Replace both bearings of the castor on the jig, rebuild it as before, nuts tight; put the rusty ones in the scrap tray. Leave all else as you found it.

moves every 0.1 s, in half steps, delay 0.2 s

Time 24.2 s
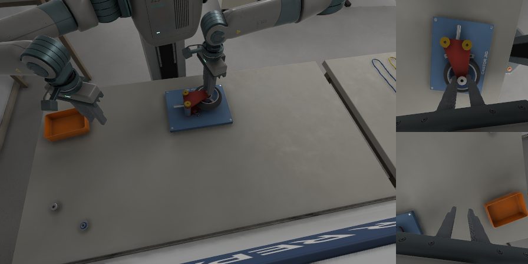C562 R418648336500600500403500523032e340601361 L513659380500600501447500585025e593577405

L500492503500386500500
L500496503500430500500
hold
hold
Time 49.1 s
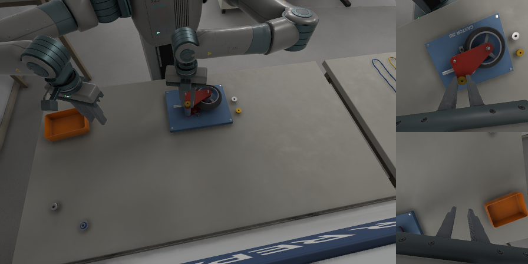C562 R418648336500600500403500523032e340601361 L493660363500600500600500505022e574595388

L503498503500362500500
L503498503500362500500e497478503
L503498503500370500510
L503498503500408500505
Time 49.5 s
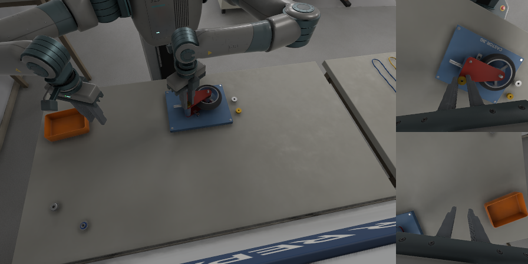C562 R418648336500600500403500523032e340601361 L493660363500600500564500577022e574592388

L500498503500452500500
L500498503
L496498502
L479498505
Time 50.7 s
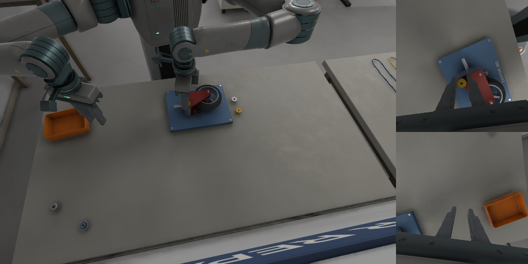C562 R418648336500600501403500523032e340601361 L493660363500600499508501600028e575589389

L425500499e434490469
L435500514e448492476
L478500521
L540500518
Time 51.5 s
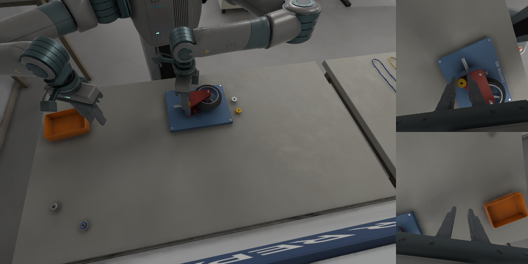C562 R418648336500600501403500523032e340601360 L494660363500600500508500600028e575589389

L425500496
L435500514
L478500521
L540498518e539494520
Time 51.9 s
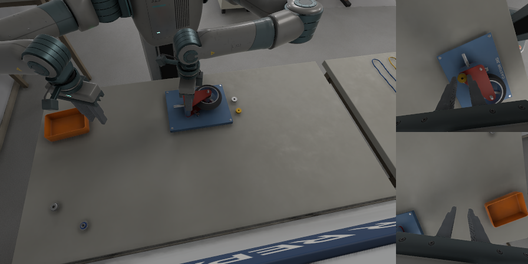C562 R419648337500600500403500523032e340601361 L493660362500600501508499600028e573589388

L578496507
L565496492
L524496486
L463498487
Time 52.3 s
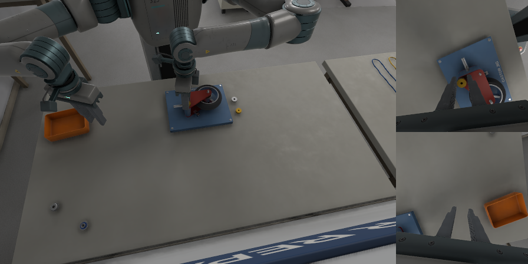C562 R418648336500600501403500523032e340601361 L494660363500600500508500600028e575589389

L426498497
L437500515
L478500521
L539500517
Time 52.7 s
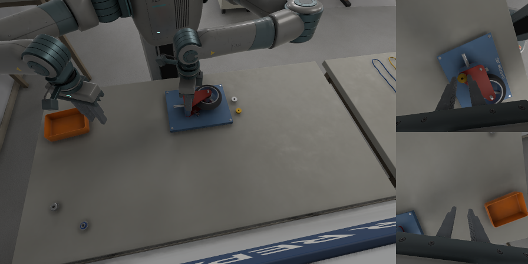C562 R419648337500600500403500523032e340601361 L493660362500600501508499600028e573589388

L577498506
L565496492
L525498485
L463498487e461496480
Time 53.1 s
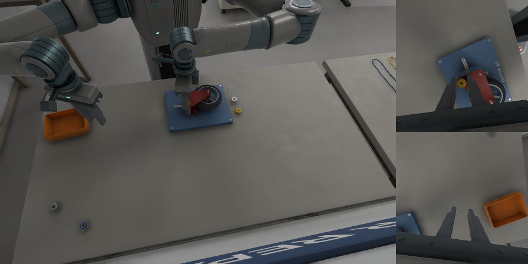C562 R418648336500600501403500523032e340601360 L494660363500600500508500600028e575589389

L425500499
L435498514
L477498519
L539500517
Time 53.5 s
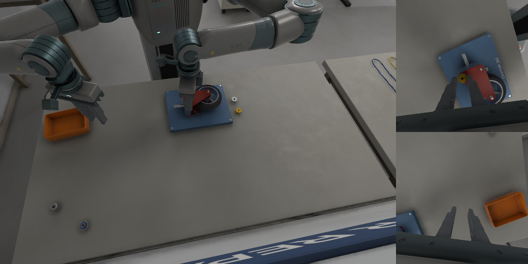C562 R419648337500600500403500523032e340601361 L493660362500600501508499600028e573589388

L578498507
L566498493
L525498485
L463498487
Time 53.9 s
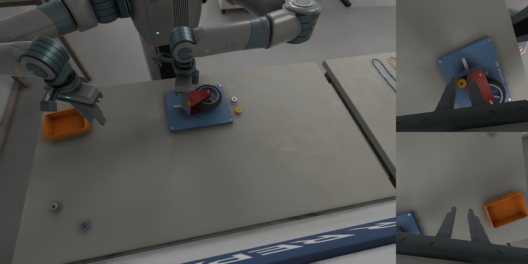C562 R418648336500600501403500523032e340601360 L494660363500600499508501600028e575589389

L423498497
L435500514
L477500519e486492495
L539500517
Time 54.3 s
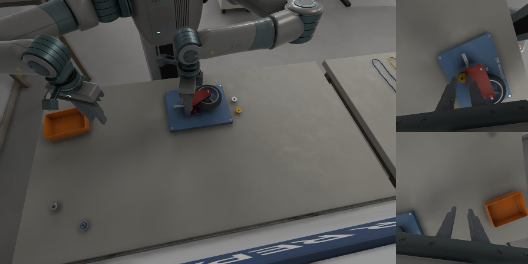C562 R419648337500600500403500523032e340601361 L493660362500600501508499600028e573590388

L578498507
L566498493
L522498485
L460498487
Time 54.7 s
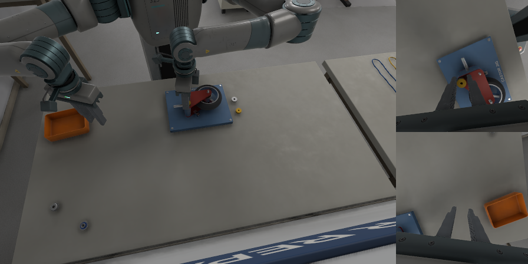C562 R418648336500600501403500523032e340601361 L494660363500600500508500600028e575589389

L422498496
L431498501
L462498497
hold
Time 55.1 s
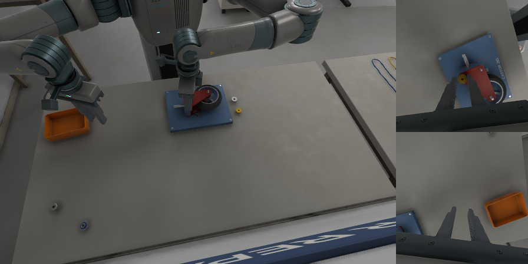C562 R418648337500600500403500523032e340601361 L492660362500600501508499600028e572589388

hold
L502498504
hold
hold
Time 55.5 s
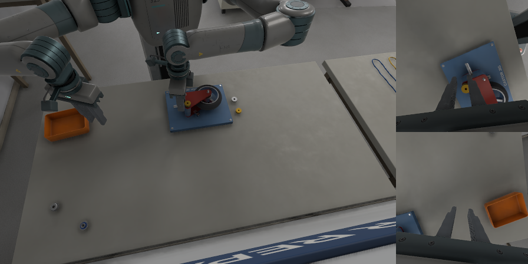C562 R419648336500600500403500523032e340601360 L487660361500600501508499600027e568589386

L508500515
L521498525
L553498522
L578498507e565500533
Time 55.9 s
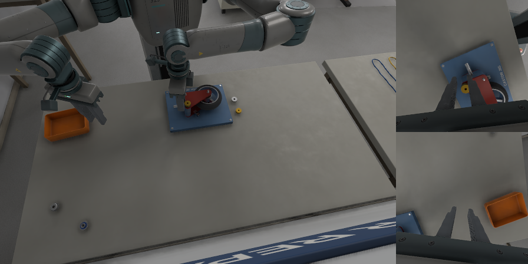C562 R418648336500600500403500523032e340601361 L487660362500600500508500600027e568589386

L562500492
L522498485
L460498487
L426498497
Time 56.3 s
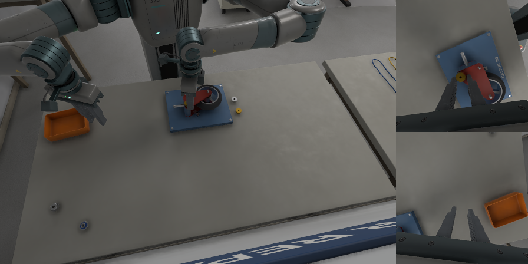C562 R418648336500600500403500523032e340601361 L497660363500600500508500600027e578589391

L438498514
L481500521
L540500518
L574498509
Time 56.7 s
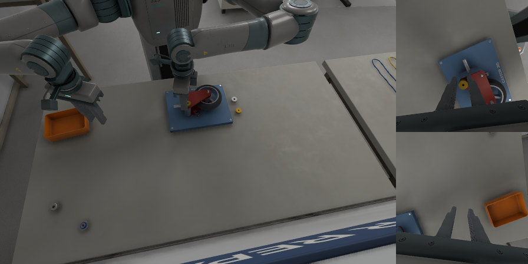C562 R418648336500600500403500523032e340601361 L489660362501600501508499600027e570589387

L548494501
L500492500
L473492500
L475494501
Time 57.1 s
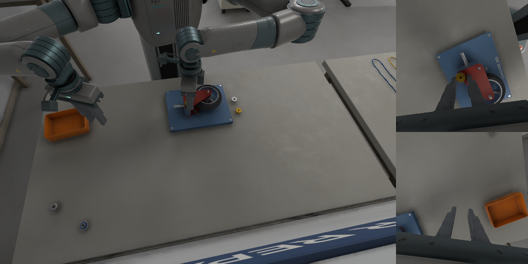C562 R419648336500600500403500523032e340601360 L497660363500600499507501600028e577589391

L493498502
hold
hold
L501498501500500500473
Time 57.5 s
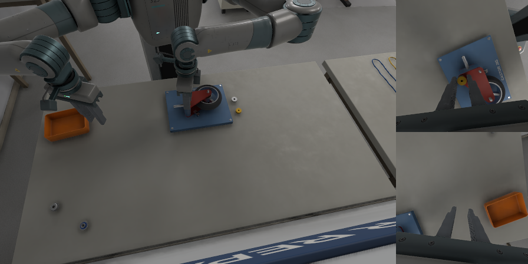C562 R418648336500600500403500523032e340601361 L493659363500600500508500600027e574589389

hold
hold
hold
L499498504500474500500e497490500
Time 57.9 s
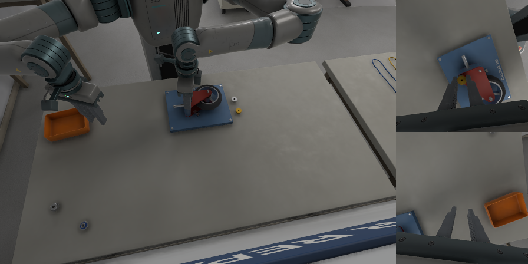C562 R418648336500600500403500523032e340601361 L494659363500600500508499600022e574589389

L499498504500430500500
L499498504500390500500
L500496503500364500500
L503496503500358500500e496474504
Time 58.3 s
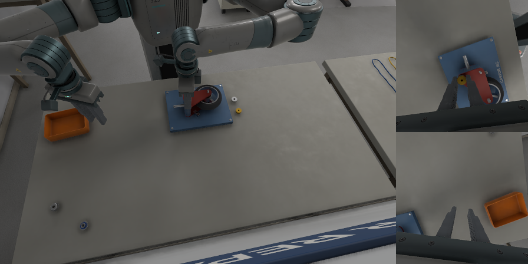C562 R418648336500600500403500523032e340601361 L493659363500600500495500600023e574588389

L503494503500358500500
L502494504500358500500
L501492501500356500500e495468506
L501492501500382500500e495470506
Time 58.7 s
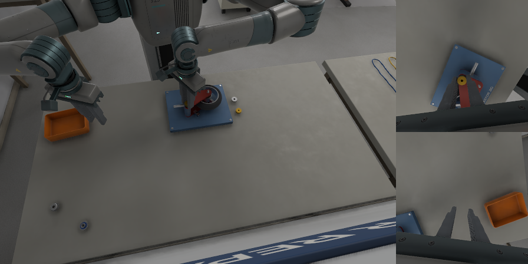C562 R418648336500600500403500523032e340601361 L493659363500600500425500566024e573583390

L501494501500428500500
hold
hold
L501498501500498500500
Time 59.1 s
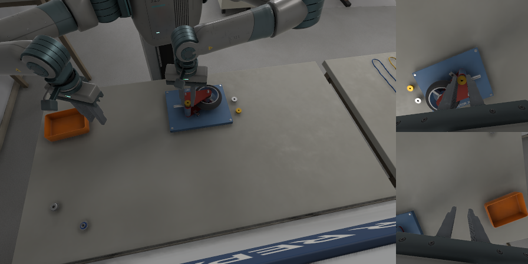C562 R418648336500600500403500523032e340601361 L493658363500600501400500501024e572578391

hold
hold
L501486501
L506476500497504500500
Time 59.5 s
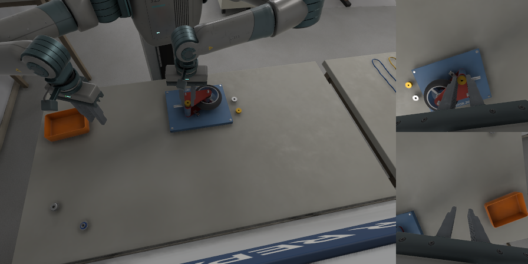C562 R418648336500600500403500523032e340601361 L493658363500600501400500498024e572578391

L531468490497514500500
L559472481500524500500
L591494470500534500500
L612520462500538500500
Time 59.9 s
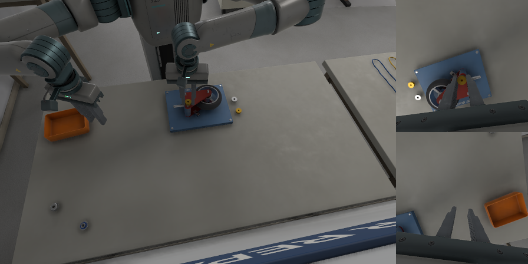C562 R418648336500600500403500523032e340601361 L494655362500600500400500500024e573577392

L622542460500540500500
L624552457500540500500
L623556459499540499500e565550536
L622556457499542499500e559548536
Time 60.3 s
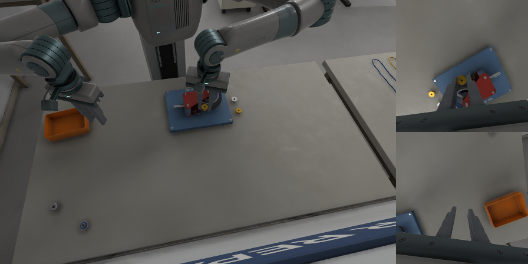C562 R419648336500600500403500523032e340601361 L512657356500600501402499522024e586583398

L616560460499542499500e549546532
L606564465499540499500e541550527
L580566473499536499500e526548516
L550562484499530499500e514540508
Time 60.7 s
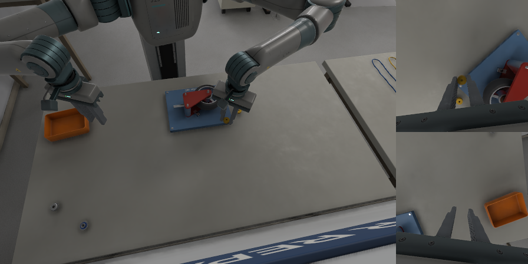C562 R418648336500600500403500523032e340601361 L533667348499600501411499545024e597591404

L522548494499520499500
L510532498
L501516501
L500508503500500500512
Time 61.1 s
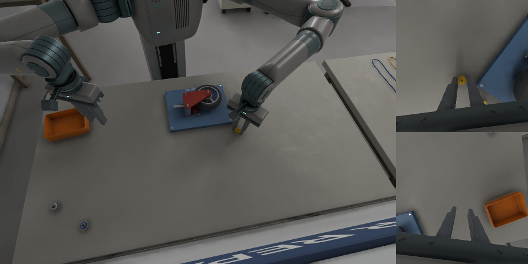C562 R418648336500600500403500523032e340601361 L544679345500600501421499561024e600598407

hold
hold
hold
hold
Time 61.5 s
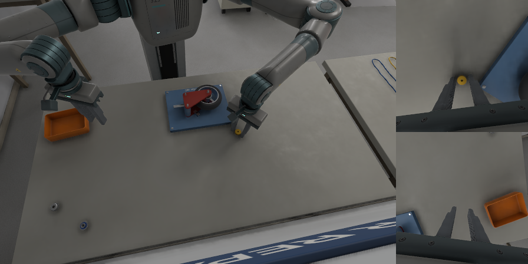C562 R418648336500600500403500523032e340601361 L544681345500600501422500562036e600600406

hold
L501484501
L497468503499502501500
L479442514499512501500
L453424527500524500540
L422412543500534500540
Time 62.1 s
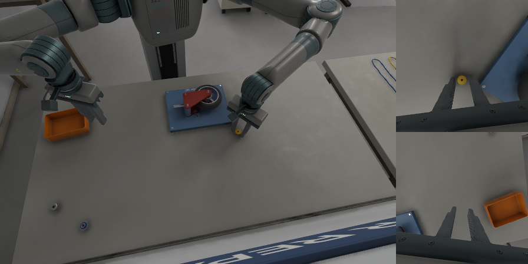C562 R418648336500600500403500523032e340601361 L544679344500600501422500562036e601599407

L399412553500540500540e461446475
L386418561500544500522e454448471
L379426565500546500500e442446465
L374442568500546500500
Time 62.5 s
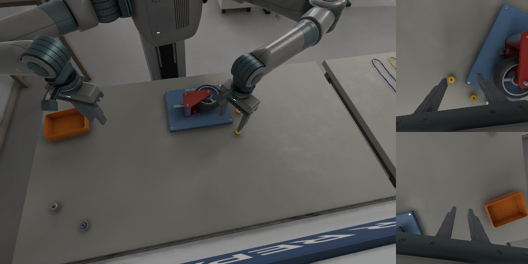C562 R418648336500600500403500523032e340601361 L533665350500600500434500575081e597591405

L371460569500546500500
L374486568501546501500
L385504562501544501500
L417524546501534501500
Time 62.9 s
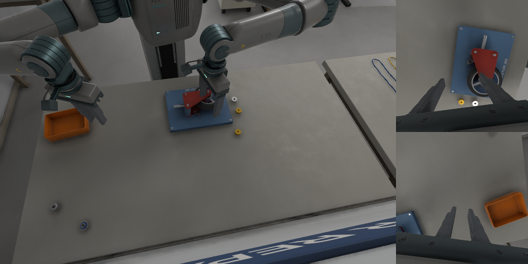C562 R418648336500600500403500523032e340601361 L511655361501600499457501590094e587582398

L450536527501520501500
L481538512501510501500
L495532506
L500520503
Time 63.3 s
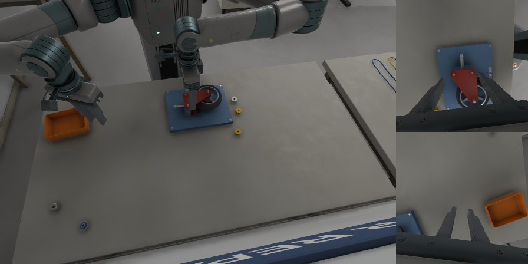C562 R418648336500600500403500523032e340601361 L494657369501600500478500598094e575584391

L500510503499500501460
L500502503500500500460
L500500503500500500460
L501498501500500500490
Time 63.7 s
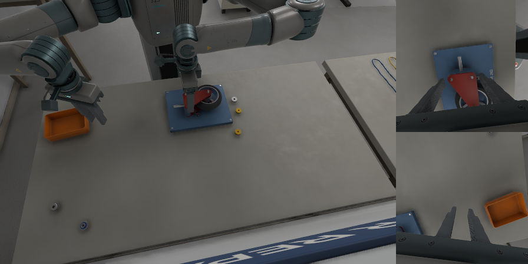C562 R418648336500600500403500523032e340601361 L493662369500600500480500598088e575587390

L501498501500500500490
L501498501500500500490
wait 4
R503498503 L502490504
R504498501 L502482504
L500472503
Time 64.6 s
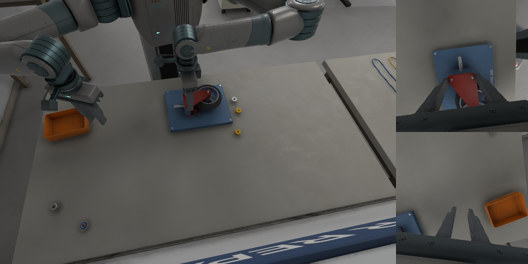C562 R418648336500600500403500523032e340601361 L493662369500600500480500598077e575587390

R503498503 L503468503e500476506
L516464506
R504498504 L535464516
R512498508 L568472530
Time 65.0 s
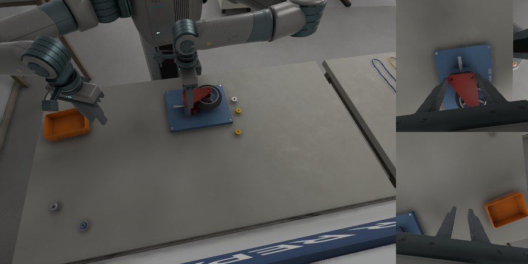C562 R419648336500600500403500523032e340601360 L493658370500600500480500598077e575585390

R527498515 L598482542
R556500528 L621490549
R584502539 L629496552
R609504550 L632498554e611510598
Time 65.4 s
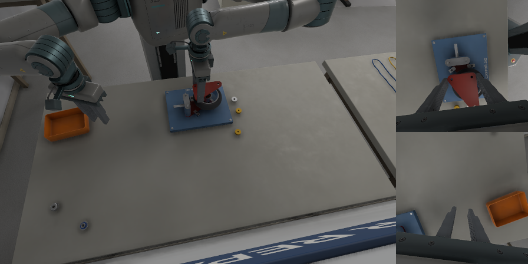C562 R421648337500600500403500523032e341601359 L505654374500600500480500598077e584582397

R624504558e607482422 L634500556e607512608
R633506563500502500500e624480422 L631506556e602516614
R635504563e636482424 L629520555
R635506563e646486431 L622544551
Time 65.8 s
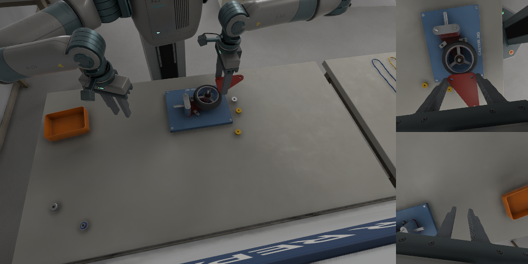C562 R440649346500600500403500523032e355599349 L528654384500600500480500598077e604584414

R635506563e653484440 L612566547
R635506563 L595588539
R635504563 L576596533
R635504563 L550592522
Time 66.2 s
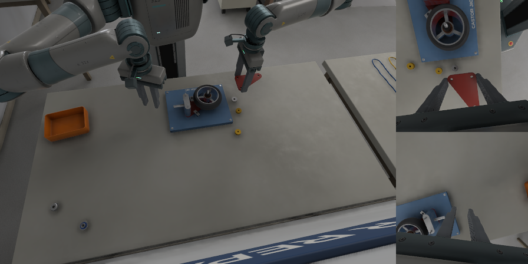C562 R464650357499600500403499524032e380595336 L549662392500600500480500598077e620591435

R633506563 L527578515499498499500
R633506563 L510556507
R631506562e656490505 L502536504
R621506558 L499516501500500500500
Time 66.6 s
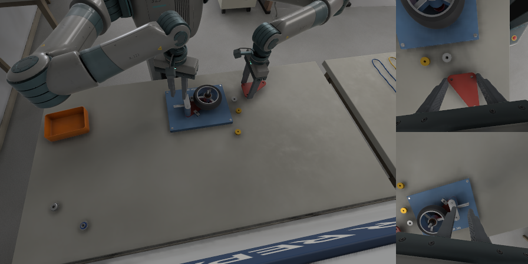C562 R488652368499600500403499524032e409593331 L558678396500600500479500598077e626602445

R607504550
R579502538
R552500526 L497498500500500500518
R525500515
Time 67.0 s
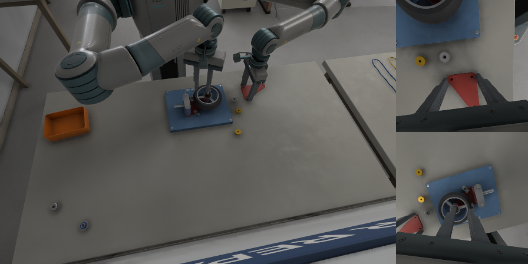C562 R509653378499600500403499524032e435591333 L559682396500600500479500598077e626605446

hold
hold
R497498500
hold
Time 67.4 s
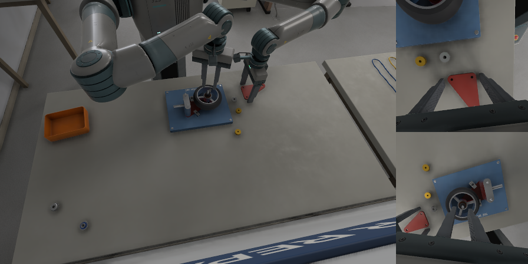C562 R514653380500600500403500524032e443591335 L559682396500600500479500598095e626605446

hold
hold
hold
R494500500 L494498500
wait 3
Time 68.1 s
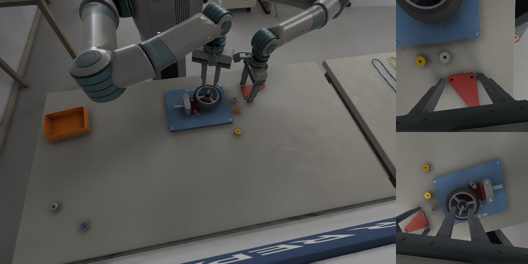C562 R514653380500600500403500524032e442591335 L558682396500600500479500598095e626605446

R497498500
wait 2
R496508502
R494522503500498500500
R494536503
R496544502
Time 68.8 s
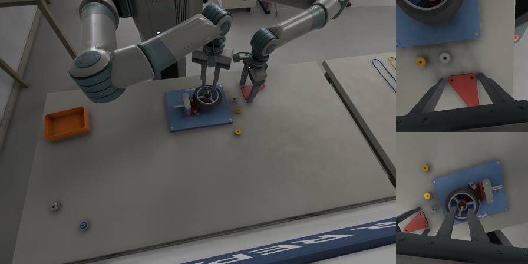C562 R513654380500600500403500524032e442592334 L558682396500600500479500598095e626605445

R497542500
R499536501
R499524501
hold
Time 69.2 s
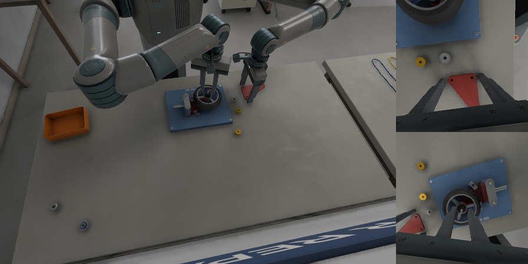C562 R513661380500600500403500523032e442596334 L558682396500600500479500598095e626605445

hold
hold
R497500500500500500468
hold
hold
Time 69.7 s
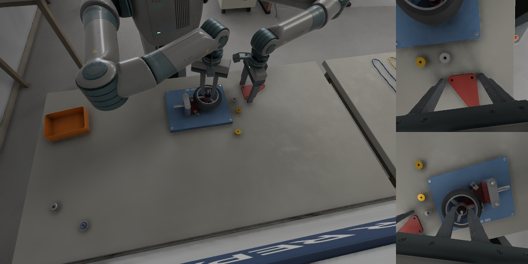C562 R513664380500600500403500523032e442599334 L558682396500600500479500598095e626605445

hold
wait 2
R496488502 L497488500
R496474502 L497472500
R496452499500498500500 L497446500
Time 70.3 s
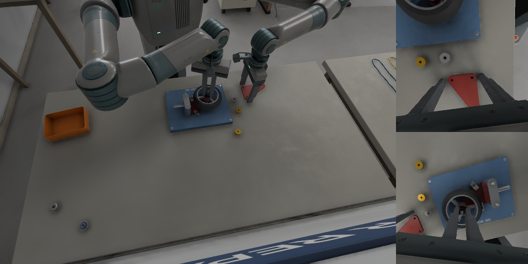C562 R513664380500600500403500523017e442599334 L558682396500600500479500598095e626605445

R495438487497496500500 L496424502499500501534e500456508
R495446452499486499500 L492418500496498510500
R494468412500476500500 L484424499491496524500
R493504387500470500500 L479442497485492546500
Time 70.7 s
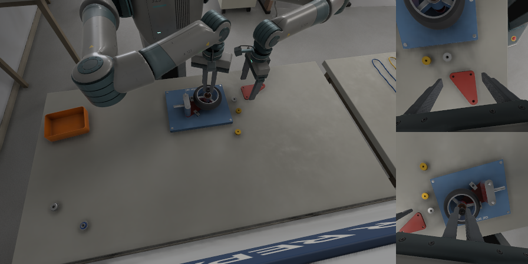C562 R513656379500600500402500521017e442595334 L558672396500600500479500598122e626601446

R493532379500468500500e447534486 L473454494477488566500
R493558381497466500500e456540489 L470458494475486577500
R493572387499466499500e464548491 L467456494473486582500
R491584398499466499500 L466452493473488584500
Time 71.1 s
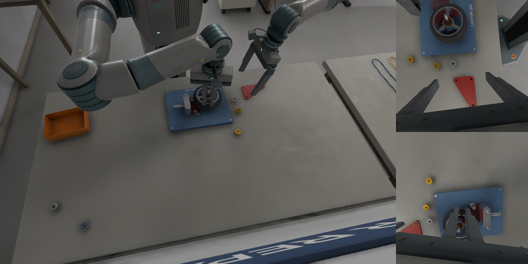C562 R512657360500600501400500504017e434596332 L554662395472595489474503596128e630600461

R492588411499468499500 L466452493476488584500
R493582437497470497500 L470454494480490577500
R497570465496474499500 L476460494483490566500
R497550486 L484474496489494541500
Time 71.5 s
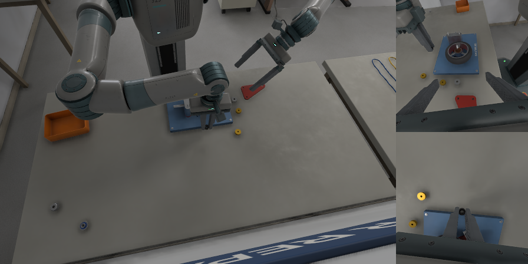C562 R511672342499600501401500484017e428605331 L549655394431568473465502594128e633609486

R498532496499492499500 L492486500494496521500
R499516499 L494494500
R497508500500500500513
hold
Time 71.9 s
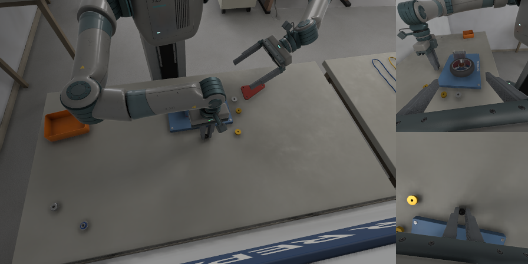C562 R511681339500600500403500474017e427612331 L546650393419547466462500592128e632613495

R499500501500500500500
hold
hold
hold
R499486501
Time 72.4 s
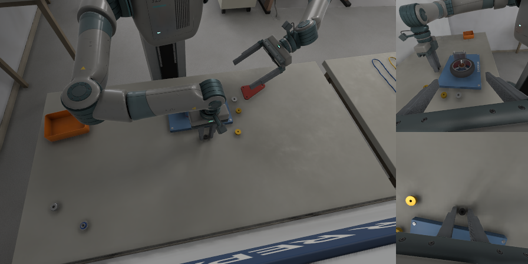C562 R511681339500600500403500474030e427612331 L546650393418547466462500592128e632614495

R499470504500498500500 L497498503
R499442518500490500500
R499422540500480500490 L496498502
R501408569500470500500 L484500496
